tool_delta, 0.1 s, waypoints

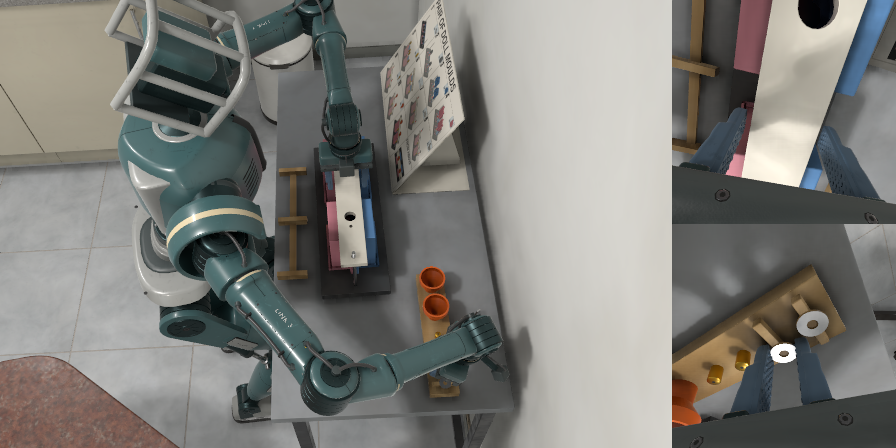R 141 1340 520, -29 95 10, -31 1 -95, 21. L -38 1228 915, 0 100 0, 100 0 6, 66. Base. Camera 1378, -4 84 55, 100 5 0

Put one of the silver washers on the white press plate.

R493499481500500500479 L502500484500501500500 B500501500
